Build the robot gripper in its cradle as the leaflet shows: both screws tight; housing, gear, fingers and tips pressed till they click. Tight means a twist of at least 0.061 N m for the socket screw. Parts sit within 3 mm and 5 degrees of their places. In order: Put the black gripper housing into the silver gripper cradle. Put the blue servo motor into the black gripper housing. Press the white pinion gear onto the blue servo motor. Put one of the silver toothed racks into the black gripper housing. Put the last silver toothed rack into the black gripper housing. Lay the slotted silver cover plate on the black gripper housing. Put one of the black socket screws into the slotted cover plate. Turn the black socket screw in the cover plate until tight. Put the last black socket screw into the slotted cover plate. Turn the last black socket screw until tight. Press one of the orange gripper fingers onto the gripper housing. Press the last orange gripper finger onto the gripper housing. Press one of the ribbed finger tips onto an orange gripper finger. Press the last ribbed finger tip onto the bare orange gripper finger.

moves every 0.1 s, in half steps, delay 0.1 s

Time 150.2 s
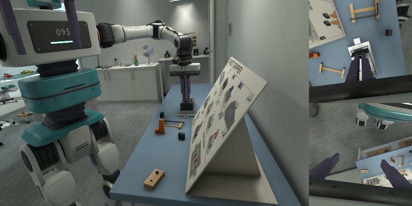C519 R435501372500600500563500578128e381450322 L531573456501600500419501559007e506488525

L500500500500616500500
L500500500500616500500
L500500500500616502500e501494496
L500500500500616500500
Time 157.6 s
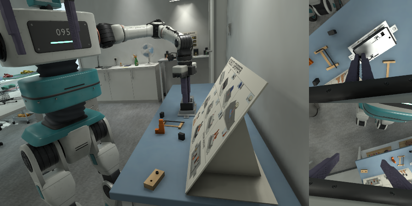C519 R435501372500600500563500578128e381450322 L531573456500600500581500559007e506487524

L500500500500616500500
L500500500500616500500
L500500500500616500500e501494496
L500500500500616500500
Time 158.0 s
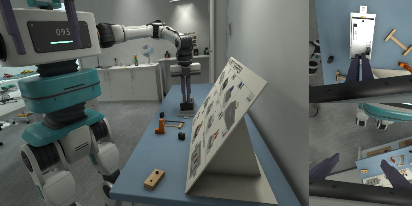C519 R435501372500600500563500578128e381450322 L531574456500600500599500486007e506488524

L500500500500616500500
L500500500500616500500
L500500500500616500500
L500500500500616500500e500494498
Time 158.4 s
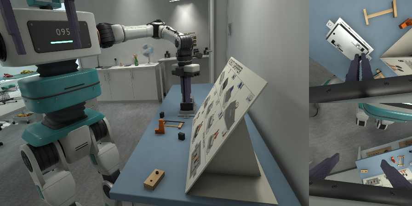C519 R435501372500600500563500578128e381450322 L531574456500600500542500409007e506488524

L500500500500616500500
L500500500500616500500
L500500500500614500500
L500500500500614500500
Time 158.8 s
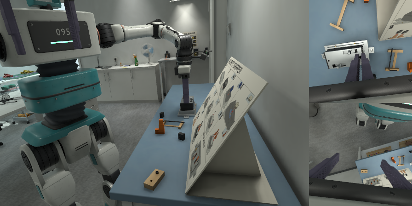C519 R435501372500600500563500578128e381450322 L531574456500600500456501410007e506487524

L500500500500608502500
L500500500500568502500e499494502
L500500500500524500500
hold
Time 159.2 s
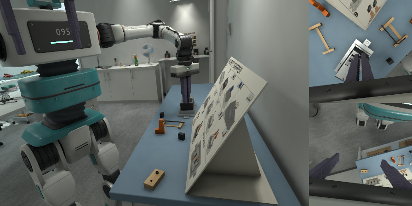C519 R435501372500600500563500578128e381450322 L531574456500600500412500453007e507487524

hold
L500500500500498500510
L500500500500490500507
L500500500500448500500
L500500500500406500500
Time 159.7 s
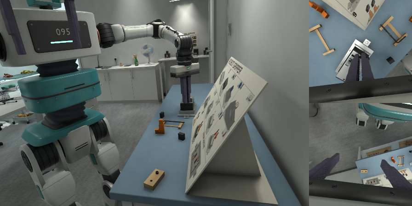C519 R435501372500600500563500578128e381450322 L531574456500600500413500451007e507487524

L500500500500388500500
L500500500500384500500e500494498
L500500502500384500500
L500498500500384500500
